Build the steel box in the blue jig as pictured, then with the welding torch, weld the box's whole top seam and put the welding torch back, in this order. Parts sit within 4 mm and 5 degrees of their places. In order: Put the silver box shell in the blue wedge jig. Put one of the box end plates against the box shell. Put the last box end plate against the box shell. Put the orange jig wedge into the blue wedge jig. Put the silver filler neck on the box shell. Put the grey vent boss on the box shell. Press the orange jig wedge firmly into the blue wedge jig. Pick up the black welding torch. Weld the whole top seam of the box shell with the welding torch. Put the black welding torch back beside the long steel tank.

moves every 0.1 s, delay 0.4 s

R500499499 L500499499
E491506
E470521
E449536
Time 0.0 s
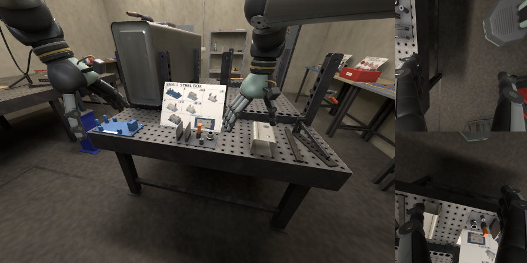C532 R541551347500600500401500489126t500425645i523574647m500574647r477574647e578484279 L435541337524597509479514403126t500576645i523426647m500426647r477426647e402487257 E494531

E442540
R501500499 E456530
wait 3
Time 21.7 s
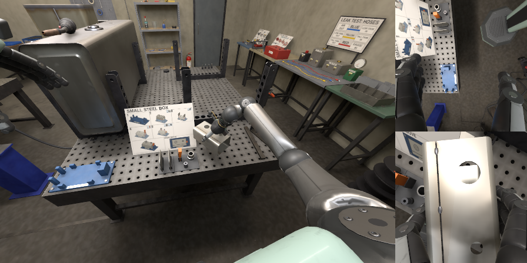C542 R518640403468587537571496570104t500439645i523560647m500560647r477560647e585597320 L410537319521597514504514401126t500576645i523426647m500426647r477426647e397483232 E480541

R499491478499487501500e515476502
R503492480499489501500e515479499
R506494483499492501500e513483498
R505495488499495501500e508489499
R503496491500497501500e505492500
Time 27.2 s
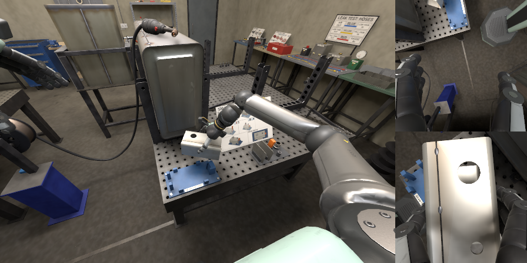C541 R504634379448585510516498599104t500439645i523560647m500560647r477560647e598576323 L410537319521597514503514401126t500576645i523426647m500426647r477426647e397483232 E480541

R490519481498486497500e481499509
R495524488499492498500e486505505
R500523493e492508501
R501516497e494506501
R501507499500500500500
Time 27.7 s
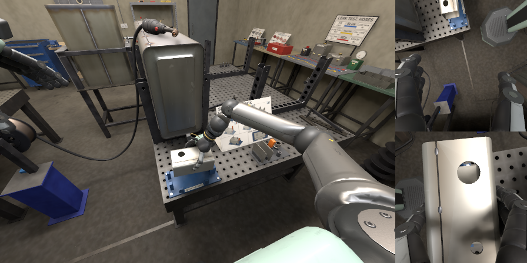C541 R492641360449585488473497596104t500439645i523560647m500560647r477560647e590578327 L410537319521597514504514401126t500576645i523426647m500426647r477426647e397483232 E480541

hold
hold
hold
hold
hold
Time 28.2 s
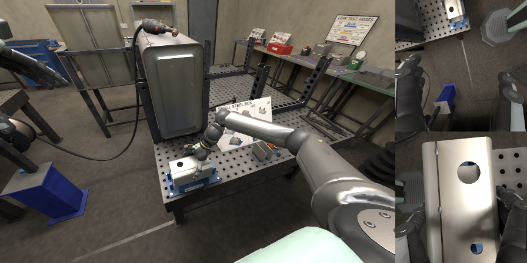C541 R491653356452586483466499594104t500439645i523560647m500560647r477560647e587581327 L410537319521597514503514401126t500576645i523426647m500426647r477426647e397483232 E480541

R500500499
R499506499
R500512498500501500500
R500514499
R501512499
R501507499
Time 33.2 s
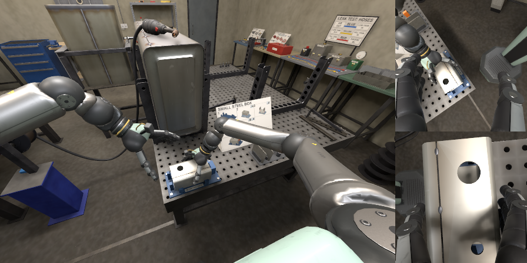C541 R490662357451586484467499594126t500427645i523572647m500572647r477572647e585585327 L473596327566575496471521407126t500576645i523426647m500426647r477426647e380546269 E480541

L509500500501495491500e499531491
L506499501501495492500e500527492
L505498501501495493500e501525492
L503499500500495494500e501521493
L502499500500496495500
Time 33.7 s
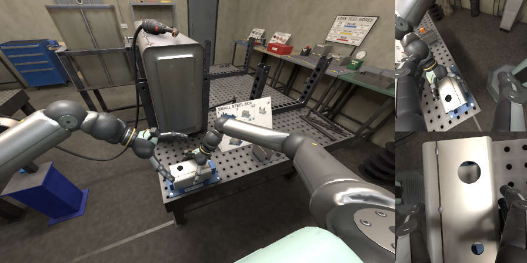C541 R490662357451586484467499594126t500427645i523572647m500572647r477572647e585585327 L482597327579561504483527405126t500576645i523426647m500426647r477426647e379566267 E480541

L501499500500497496500
L500499500500498497500e501509497
Le502507499
L500500499500499500500
hold
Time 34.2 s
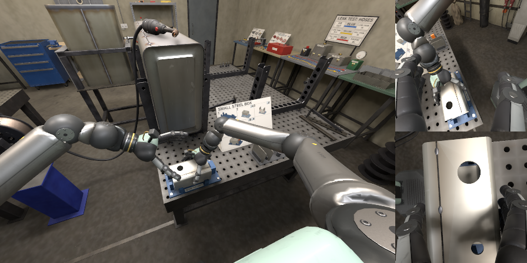C541 R490662357451586484467499594126t500427645i523572647m500572647r477572647e585585327 L485597328585551511495529404126t500576645i523426647m500426647r477426647e379578262 E480541

hold
hold
hold
L500498498
L500498497
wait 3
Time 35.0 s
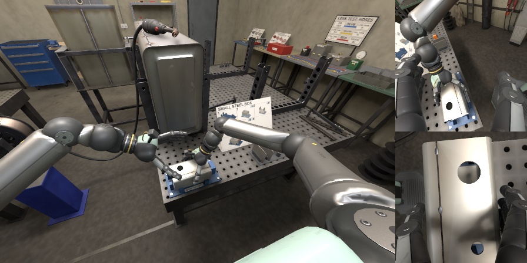C541 R490662357451586484467499594126t500427645i523572647m500572647r477572647e585585327 L484597329586550513497529404126t500576645i523426647m500426647r477426647e379580261 E480541

hold
L500499499500500499500
L500499499500499498500
L499499500500498498500e501508497
L499499500500497497500e502512495
L499499500500495496500
L498499502500494495500e502517491
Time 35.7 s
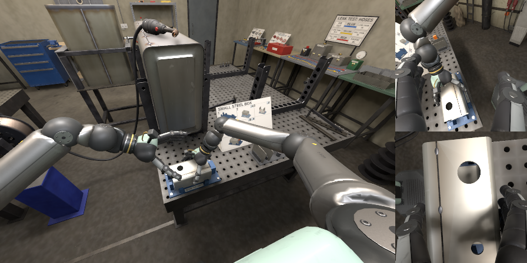C541 R490662357451586484467499594126t500427645i523572647m500572647r477572647e585585327 L485597328586550513497529404126t500576645i523426647m500426647r477426647e379580261 E480541

L496500502500493494500e504522490
L495500503499492494500e504524487
L492500504499491493500e504524484
L490501505499489493500e504526481
L486503504498488493500e504526478
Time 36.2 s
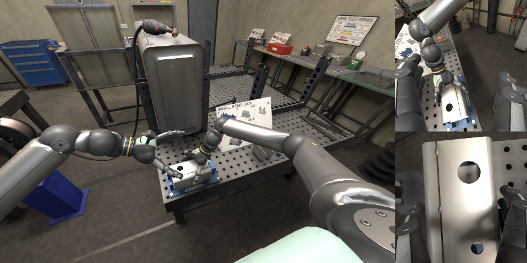C541 R490662357451586484467499594126t500427645i523572647m500572647r477572647e585585327 L484597329587545518505529404126t500576645i523426647m500426647r477426647e379587257 E480541

L482504504498487493500e505526475
L478506505498486493500e506526472
L475508504497485493500e507526470
L470511503496483493500e508525467
L467513501495483494500e508522465
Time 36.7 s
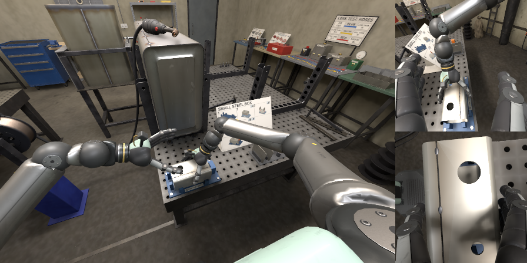C541 R490662357451586484467499594126t500427645i523572647m500572647r477572647e585585327 L479597333588534534527525407126t500576645i523426647m500426647r477426647e381600248 E480541

L463515499495482494500e509520463
L460517497495481495500e509518461
L458520494494481496500e509515461
L457521491494481497500e510512461
L454523487493481498500e510509460
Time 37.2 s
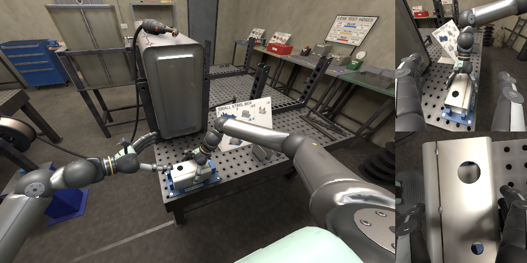C541 R490662357451586484467499594126t500427645i523572647m500572647r477572647e585585327 L464603336578526557555514418126t500576645i523426647m500426647r477426647e384613230 E480541

L454523484493481499500e510506461
L455523481493482500500e509503462
L457522479493483501500e509500464
L458520477493483501500e508498466
L460519476493484501500e508496468
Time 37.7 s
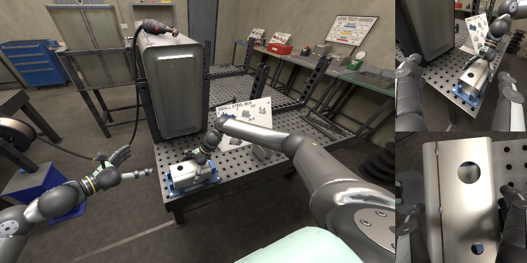C541 R490662357451586484467499594126t500427645i523572647m500572647r477572647e585585327 L441614333556529577581501441126t500576645i523426647m500426647r477426647e389620208 E480541

L463518475493486502500e507495471
L467515475494487503500
L471512477494488503500
L475510479495490502500
L478509480496492502500
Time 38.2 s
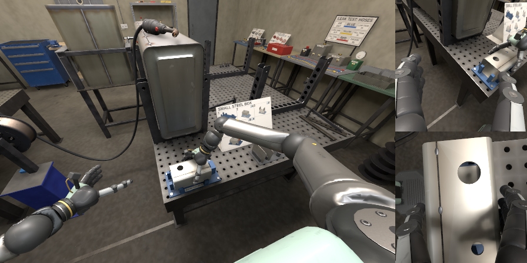C541 R490662357451586484467499594126t500427645i523572647m500572647r477572647e585585327 L416626322529541587595496470126t500576645i523426647m500426647r477426647e394620188 E480541

L483506483496493502500
L486504486497494502500
L490503490498496501500
L494502493499497501500
L498500496
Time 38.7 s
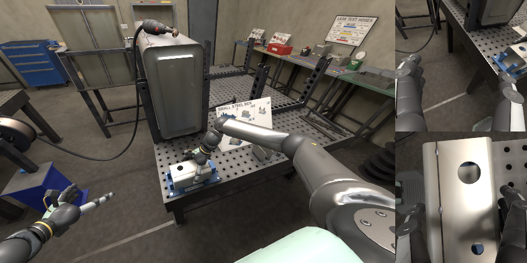C541 R490662357451586484467499594126t500427645i523572647m500572647r477572647e585585327 L400633310510550586599498490126t500576645i523426647m500426647r477426647e397617175 E480541

hold
hold
hold
hold
hold
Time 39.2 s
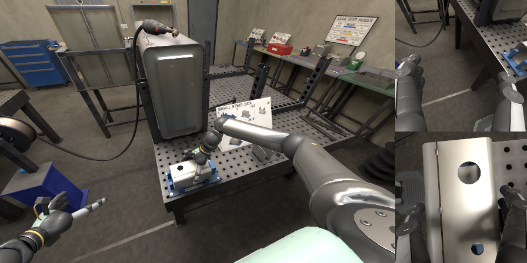C541 R490662357451586484467499594126t500427645i523572647m500572647r477572647e585585327 L395635305503553585600500497126t500576645i523426647m500426647r477426647e399615171 E480541

L501499500
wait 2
R501497499
R501485500t500504500i500496500m500496500r500496500
R501471502t500507500i500493500m500493500r500492500
R505462508498503502500t500510500i500490500m500490500r500490500
R510460517495506505500t500510500i500490500m500490500r500490500
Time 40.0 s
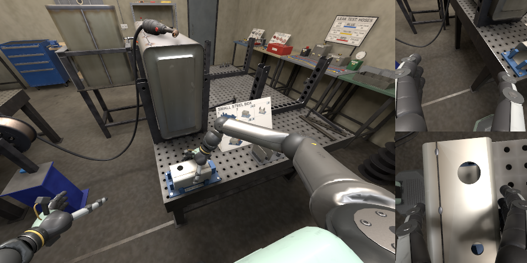C541 R490662357451586484467499594126t500427645i523572647m500572647r477572647e585585327 L395635305503553585600500497126t500576645i523426647m500426647r477426647e399615171 E480541

R517469530492511510500t500508500i500490500m500490500r500490500
R522481539490514513500t500506500i500490500m500490500r500490500
R526488543489516514500t500506500i500489500m500489500r500489500
R526493540490516514500t500506500i500489500m500489500r500489500e506500497
R527498537491516515500t500507500i500489500m500489500r500488500
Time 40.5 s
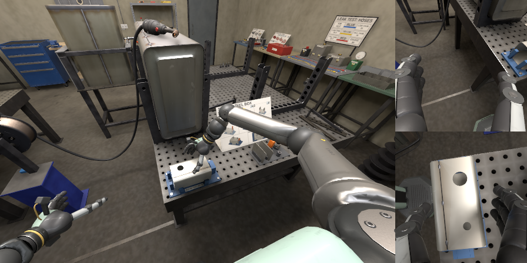C541 R493646363446583483473502596104t500438645i523560647m500560647r477560647e588580328 L395635305503553585600500497126t500576645i523426647m500426647r477426647e399615171 E480541

R527500535493516515500t500508500i500489500m500489500r500488500
R527505531495515514500t500509500i500489500m500489500r500488500
R528509526496515514500t500510500i500488500m500488500r500489500
R528512520497516514500t500510499i500488500m500488500r500489500
R528513515499516513500t500510500i500488500m500488500r500488500
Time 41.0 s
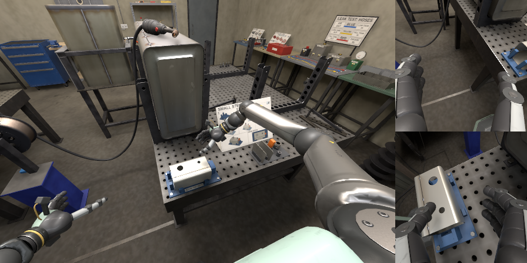C541 R506641385423562489499517599080t500446646i523544647m500544647r477543647e593580326 L395635305503553585600500497126t500576645i523426647m500426647r477426647e399615171 E480541

R530515510501516512500t500509500i500488500m500488500r500489500
R529516504502515511500t500510500i500494500m500494500r500495500
R529518497503516509500t500511500i500495500m500495500r500496500
R530518492505516508500t500512500 L500500499
R532517485506517506500t500512500e530521452
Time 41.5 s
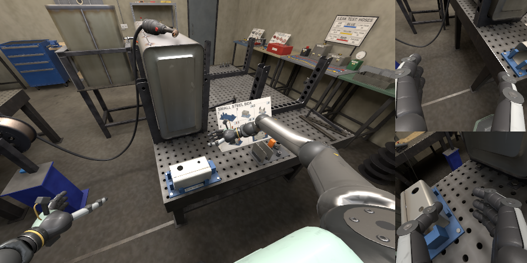C541 R521647398409540510521525594049t500459645i523526647m500526647r477526647e597588320 L395635305503553585600500497126t500576645i523426647m500426647r477426647e399615171 E480541

R532516480506517504500t500508498i500496499m500496499r500495499
R532515475506517503500t500502500i500500499m500500499r500499500
R533513473506517501500t500503500i500501500m500501500
R535511471506517499500
R537509470507517498500r500501500
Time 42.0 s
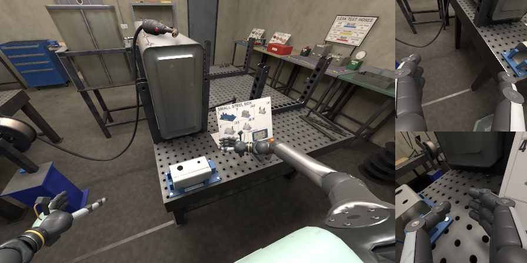C541 R537656396412526539545523586028t500474645i523520647m500520647r477520647e610601299 L395635305503553585600500497126t500576645i523426647m500426647r477426647e398615171 E480541

R538507471506517497500
R539506473505518497500
R542504476505518496500
R545503479505517496500e503498461
R547501484505517497500e500499468
